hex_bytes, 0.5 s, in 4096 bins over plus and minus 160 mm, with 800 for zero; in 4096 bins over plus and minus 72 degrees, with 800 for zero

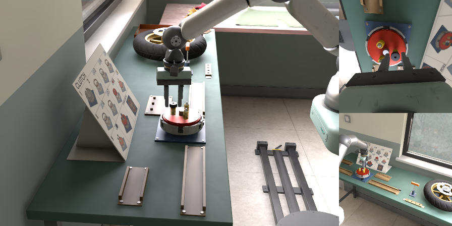R 22 593 1278, 0 100 -1, -100 0 -8, 32. Base. Camera 700, 1 44 90, 100 -2 0

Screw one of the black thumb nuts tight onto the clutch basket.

8047FD8028027FC7D6D57800800800
